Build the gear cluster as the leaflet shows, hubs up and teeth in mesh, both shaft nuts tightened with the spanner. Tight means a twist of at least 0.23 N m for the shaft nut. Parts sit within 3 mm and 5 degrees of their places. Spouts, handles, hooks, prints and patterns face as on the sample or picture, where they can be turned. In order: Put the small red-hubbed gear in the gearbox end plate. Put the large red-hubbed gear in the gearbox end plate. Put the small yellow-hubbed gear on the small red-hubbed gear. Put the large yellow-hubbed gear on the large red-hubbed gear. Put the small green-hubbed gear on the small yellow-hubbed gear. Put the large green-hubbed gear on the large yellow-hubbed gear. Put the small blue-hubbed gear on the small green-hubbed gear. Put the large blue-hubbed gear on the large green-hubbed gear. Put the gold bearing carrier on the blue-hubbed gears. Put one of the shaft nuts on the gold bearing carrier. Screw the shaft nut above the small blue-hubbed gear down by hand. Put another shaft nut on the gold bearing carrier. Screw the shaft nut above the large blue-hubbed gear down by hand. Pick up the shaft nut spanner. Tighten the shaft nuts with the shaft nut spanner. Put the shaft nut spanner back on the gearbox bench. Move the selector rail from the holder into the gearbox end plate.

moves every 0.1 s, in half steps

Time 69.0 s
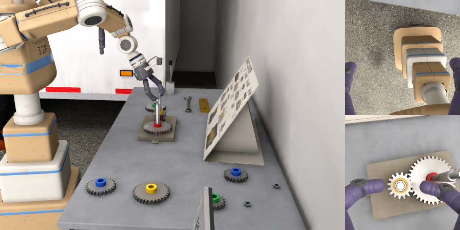C521 R487611579551585485471501404043t500470630i500529630e431528547 L421580654500600500512500401126t500575646i500426647e393498700

R471420473502510504500e482444478
R450442451500512506500e479442464
R440472430500514506500e481454450
R445500415502516507500e488478437
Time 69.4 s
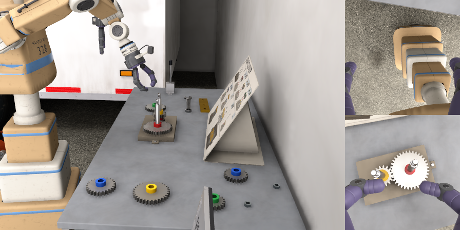C521 R477601568547586482463501407043t500470630i500529630e427516539 L421580654500600500512500401126t500575646i500426647e393498700

R452520405503516508500
R460532402503516508500
R464536403502516507500
R467538403502516507500
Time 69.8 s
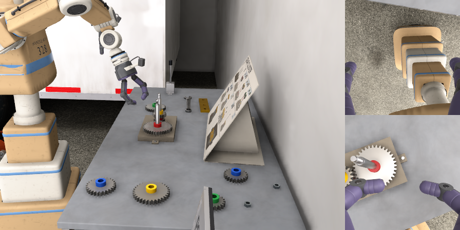C521 R469609548540589479452501412043t500470630i500529630e426517523 L421580653500600500512500401126t500575646i500426647e393498700

R470540406503516506500
R470542406503516506500
R472542405503516506500
R473538409503516506500
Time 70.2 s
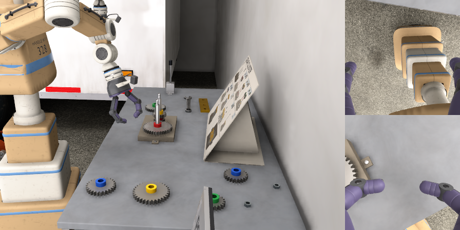C521 R464618528534591477443501418043t500470630i500529630e422524506 L421580653500600500512500401126t500575646i500426647e393498700

R475538413503516506500
R475534422502514504500
R481522444501508501500
R488512464501506501500
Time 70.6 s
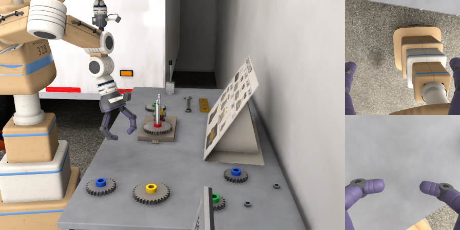C521 R459625513529593477436501423043t500470630i500529630e415530493 L421580653500600500512500401126t500575646i500426647e393498700

R494504483
hold
hold
hold
hold
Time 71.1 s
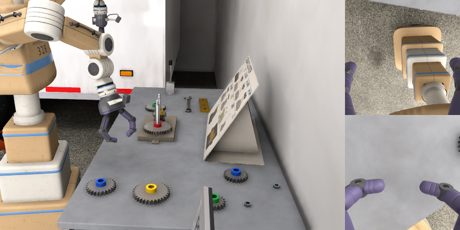C521 R459625511529593476435501424043t500470630i500529630e414531491 L421580653500600500512500401126t500575646i500426647e393498700

B504497498
B511491493
B520485488
B527479484
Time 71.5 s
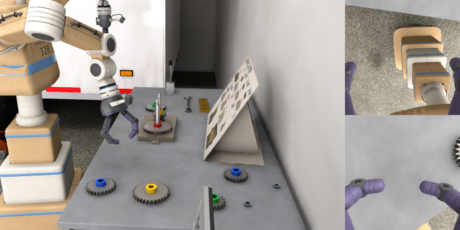C521 R463625505528593475433501425043t500470630i500529630e417531487 L428580648500600500509500400126t500575646i500426647e400498697

B533474481
B537471478
B541469476
B543467475
